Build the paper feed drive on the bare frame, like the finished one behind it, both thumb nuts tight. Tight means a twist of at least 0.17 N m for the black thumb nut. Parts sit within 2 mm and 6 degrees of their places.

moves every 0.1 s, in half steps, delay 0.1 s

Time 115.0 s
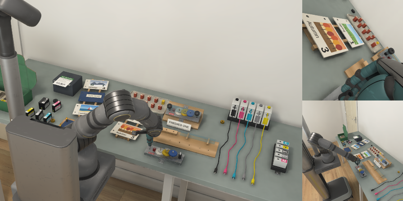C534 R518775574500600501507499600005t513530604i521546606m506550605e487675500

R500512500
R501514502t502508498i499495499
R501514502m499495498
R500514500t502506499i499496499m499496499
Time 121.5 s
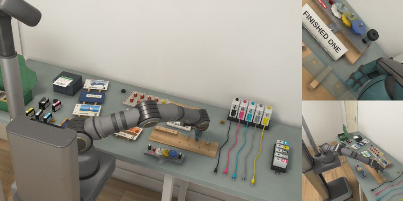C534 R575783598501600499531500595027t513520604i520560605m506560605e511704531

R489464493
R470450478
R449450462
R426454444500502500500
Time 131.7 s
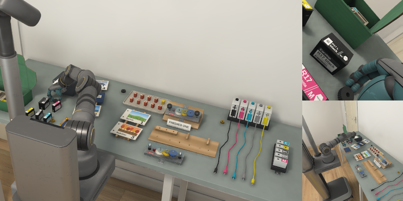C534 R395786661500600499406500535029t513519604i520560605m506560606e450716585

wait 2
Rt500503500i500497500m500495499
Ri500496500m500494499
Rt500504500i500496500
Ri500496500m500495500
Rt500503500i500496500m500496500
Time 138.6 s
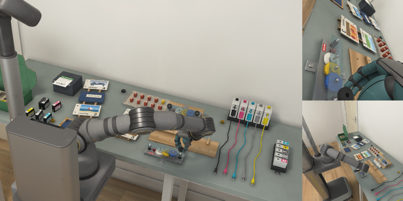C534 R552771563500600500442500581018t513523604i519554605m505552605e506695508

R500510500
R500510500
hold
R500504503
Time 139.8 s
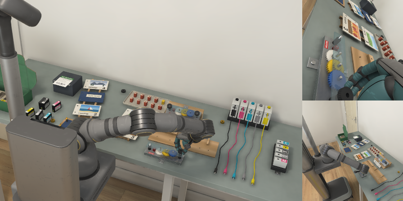C534 R552775563500600500442500581018t513523604i520554605m505552605e507696508

hold
hold
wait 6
R500498500500502500500t501510498i499494498m500496499
R500498500498510501500t501512497i499493498m500495499
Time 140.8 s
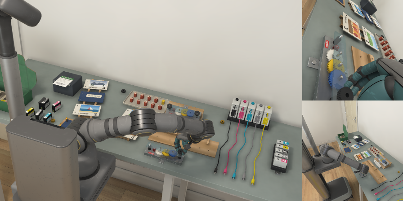C534 R552775563500600500442500581018t513523604i520554605m505552605e507696508

R500498500498548501500
R500498503500588500500t501513497i499492498m500494498
R498498501500616500500t502514496i498491497
R498500501500626500500t502516495m500493497
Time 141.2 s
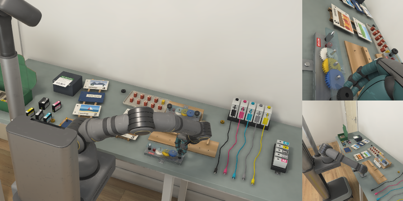C534 R552775563500600499473500596017t512523604i520553605m505551605e502689504

R500500500500628500500t503519494i498491497
R498500501500628500500t504519494
R498500501500626500500
R497502503500620500500t505519494m499493497
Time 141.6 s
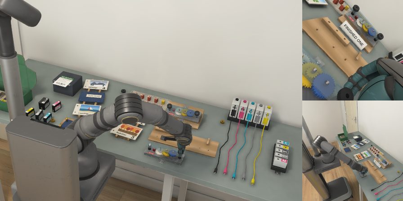C534 R552775563499600500550501587016t510523604i519552605m506551605e491676508

R497500503499604498500
R497500503499586498500
R498500504499574498500e455482616
R501498504500568500500t506517495m500491497e459494605
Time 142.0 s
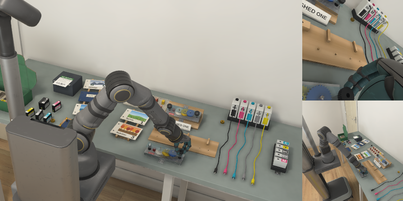C534 R552775562499600500591501541016t511524604i519553605m505552605e483669528

R501498504500566500500
R501498504499566498500
R499500506499566498500
R499500506500574500500
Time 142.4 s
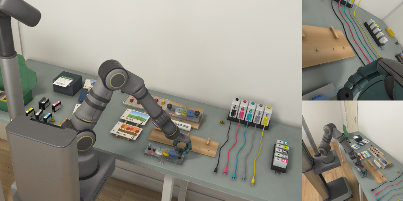C534 R552775562500600501600500500016t513523604i519553605m505551605e479669539

R501500507500592500500
R501500507500610500500
R501500507498622501500t503519494m500494497
R501500507501626502500
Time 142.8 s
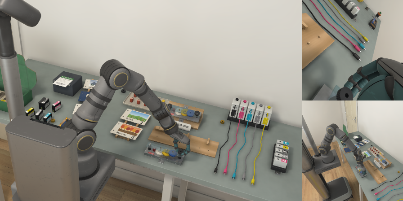C534 R552775562501600501583500444016t513523604i519552605m505550605e483674545

R502500509501628502500
R502500509500628500500
R502500509500628500500e572578509
R503500507500628500500e581584483
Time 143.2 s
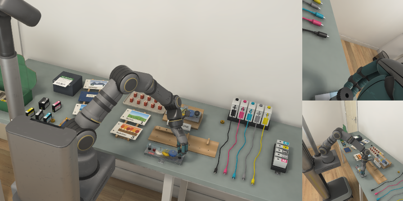C534 R551775562500600500517500401016t512523604i519553605m505551605e493686550

R505500506502628499500e585588459
R504500505502614499500e572580455
R505500503500576500500
hold
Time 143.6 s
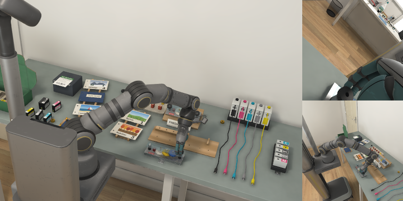C534 R551775562501600500452500412016t513524604i519554605m505552606e503696545

R504500502
hold
hold
R504500502502498499500t502511497i499493498m500494498
R506502501t500503500i500498500m500499500e505504491
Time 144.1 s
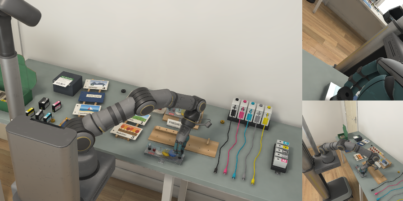C534 R551775562500600499439499421016t513524604i519554605m505552606e506700544

R506502501502496499500t500499500i500501500m500501500e507504489
R507502502502488499500t500499500i500501500m500501500e504502489
R507502502502452499500t501498500i500502500m500502500
R506502501502410499500t501498500i500503500m500502500
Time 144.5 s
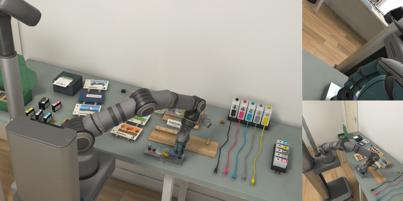C534 R551775562500600500442500418020t512522604i520556605m505554606e506699542

R504500502502382499500t500495500i500505500m500507499
R503500503502372499500t500497500m500507499
R503500503500370500500i500502500m500506499
R501500502500370500500m500502500e447424473
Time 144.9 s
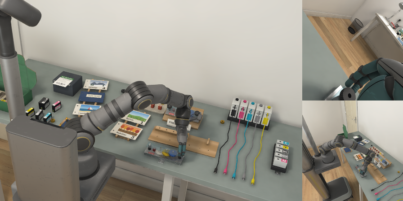C534 R552776562500600501499501400028t513519604i520560606m505559605e501690540

R498498501500372500500m500499500
R497498500500372500500
R497500500500372500500
R498500501500372500500
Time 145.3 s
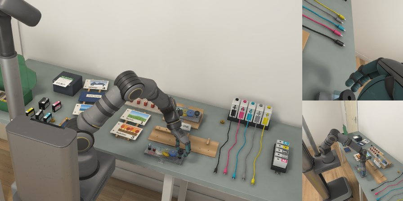C534 R553775562500600501578500437030t513518604i520560606m505561605e490675533

R498500501500372500500
R500500503500372500500
R498500501501372502500
R497502500501372502500
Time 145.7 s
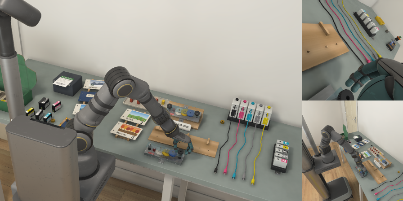C534 R553775563500600500600500503030t513518604i520560606m505560605e485670527

R499502498501374502500
R502500499501374502500e540532435
R504498499501372502500
R506498501503372500500
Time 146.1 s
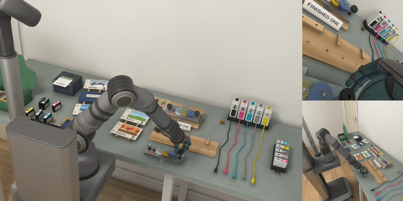C534 R552776563499600499560501580030t513518604i520560606m505560605e491674514

R504500499503372500500
R502500499500372500500
R500500500500372500500
R500500500498374501500
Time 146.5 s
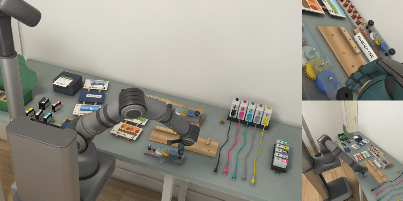C534 R552775563500600500484500599030t513518604i520560606m505560605e501685513

R500500500498374501500
R497500500498380501500
R498500501498416501500
hold
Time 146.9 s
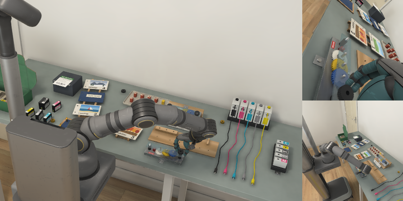C534 R552776562501600500420501561030t513518604i520560606m505560605e510698521

R498498501
hold
hold
Rt500503500i500497500m500497500
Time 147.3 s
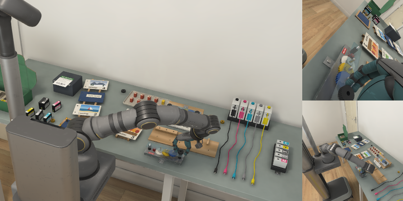C534 R552776562500600499415501552030t513518604i520560606m505560605e510699522

R498500501500502500500t500505500i500494500m500495500
R498500501500504500500m500495500
Rt500504500i500494500m500495500
R497498500500504500500t500504500i500499500m500495500
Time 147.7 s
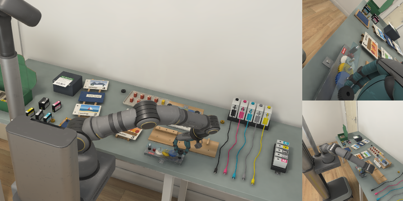C534 R552776563500600499416501554021t513522605i520556606m505555605e510699522

R497498500500512500500t500499500m500495500
R500498500500548500500t500503499i500496499m500499499
R500500500500588500500t501509497i500493498m500497498
R500500500500616500500t502515496i499491498m500495497
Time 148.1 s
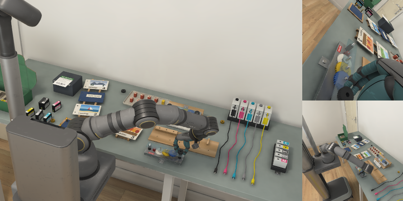C534 R552776563500600499426501567019t512522604i520554606m505553605e509697520

R500498500500626500500t503518495i498490497m500493497
R498498501500628500500t504519494i498490497m499492497
R498498501502630499500
R498498501502630499500
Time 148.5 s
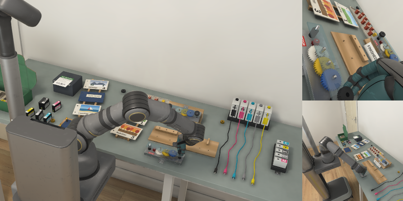C534 R552776563500600499503501600016t511523604i520553605m505552604e497681512

R498498501500630500500m500494498
R498498501500628500500
R498500501500628500500
R498500504500628500500
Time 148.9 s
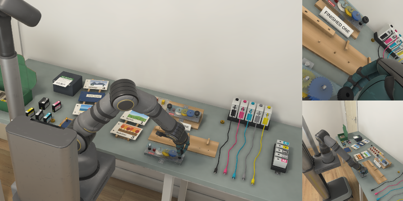C534 R552776562499600500574500568016t511523604i520553605m505552605e488672515

R500498503500630500500e472480579
R501498504499630498500
R500500503500630500500
R498500504500628500500t506519494
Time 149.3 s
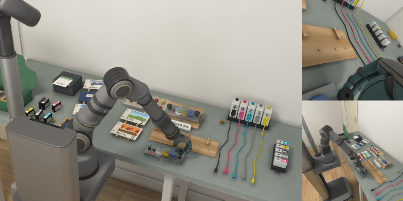C534 R552776562500600501600500504016t511523604i520552605m505551605e485670525

R498500504500628500500
R499500506498628501500
R499500506498630501500
R502500506498630501500t506520493
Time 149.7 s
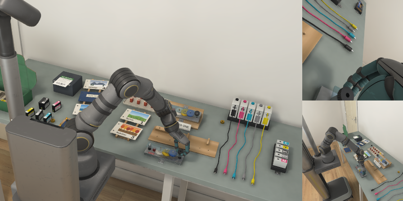C534 R552776562500600501573501432016t512523604i520552605m505551605e490675534

R502500506500628500500
R502500506500628500500
R503500503500628500500
R504500502500630500500
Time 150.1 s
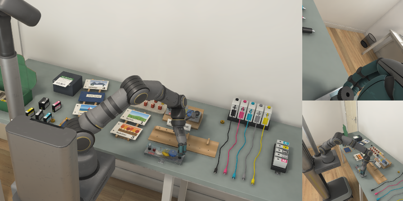C534 R551776562500600501502501400016t512524604i520553606m505552605e499686541

R504500502500622500500
R504500502500584500500
R504500502500542500500
hold
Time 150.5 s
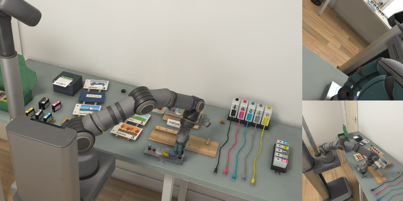C534 R551776563500600500441500419016t513524604i520554606m505552605e505699543

Rt504518494i498489496
hold
Rt503514496i499491497m500495497
R504498499t501505499i500497499m500498499
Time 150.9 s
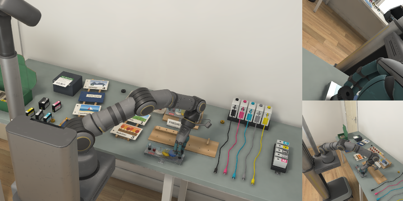C534 R551776563500600500439500421017t513524604i520554606m505552605e506700543

R506498498500498500500t500499500i500501500m500501500
R506498498500496500500t500499500i500501500m500501500
R506498498500488497500t500498500i500502500m500502500
R504500499500452497500t501498500i500502500m500502500
R503500500502412499500t501495500i500506500m500506500
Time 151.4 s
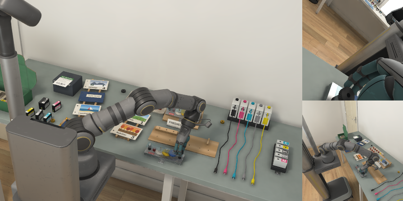C534 R552776562501600500447500415022t513521604i520556606m505555605e505698543

R501500502500382500500i500504500m500506500
R501498502500372500500t500498500m500506500
R498498501500372500500m500502500
R498498501500372500500t499501500
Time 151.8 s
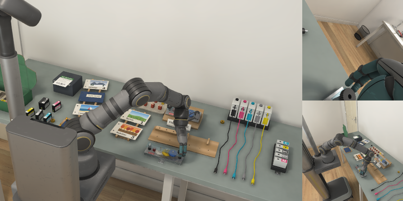C534 R552776562500600501510501400030t513518604i520560606m505561605e500689542

R498498501500372500500m500499500
R498500501500372500500
R498500501500372500500
R498500501500372500500
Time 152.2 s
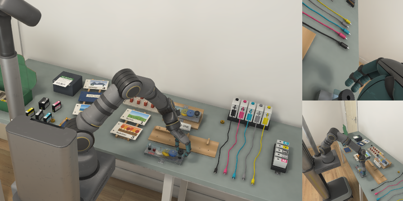C534 R552776562500600500584500446030t513518604i520560606m505561605e489674534

R500500500500372500500
R500500500500372500500e478478451
R498500501500372500500
R497502500501374502500
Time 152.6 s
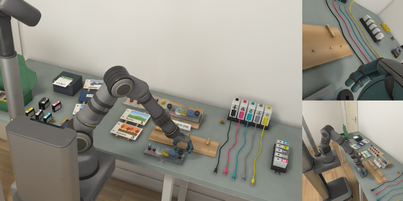C534 R552776563500600500597500523030t513518604i520560606m505561605e485670525

R497500500501374502500
R500500497501374502500e541534423
R504496499503372500500
R506498501503372500500
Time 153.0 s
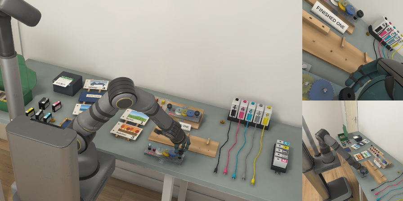C534 R551776563500600499552501585030t513518604i520560606m505561605e491674512

R504500499501372502500
R503500497501372502500
R502500499500372500500
R500500500500372500500
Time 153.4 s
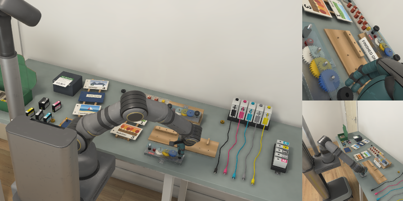C534 R552775562500600500475500597030t513518604i520560606m505561605e502686512

R498502501498372501500
R498500501498380501500
R498500501498418501500
R498498501498460501500
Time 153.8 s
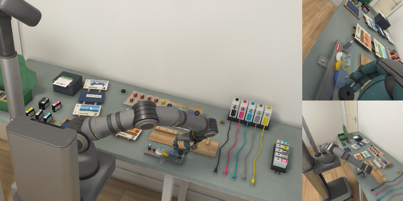C534 R552776562500600500417500556030t513518604i520560606m505561605e510699520

hold
hold
hold
R498500501500502500500t500502500i500496500m500497500
R498500501500504500500t500504500i500494500m500495500
